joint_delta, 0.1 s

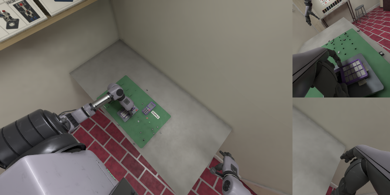R joints -9 36 105 -151 56 -170, 428 -319 131, 0 0 -100, 100 0 0, 96, tips 15 -12 123, 26 105 124, 5 106 125, -16 106 122, -40 102 103. L joints -15 28 99 65 -81 -82, 275 314 28, -8 -2 -100, -13 99 -1, 27, tips 15 -18 109, 24 -76 110, 5 -45 63, -12 -43 56, -28 -40 51. Torso joints 621. Base. Head 45 68. Camera 201 40 889, 27 27 -92, 70 -71 0

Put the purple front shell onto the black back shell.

Rt500500500i500500500m500500500r500500500 L503496491496501493485t501491498i499509497m500500500r500500500l500501500 B500500500
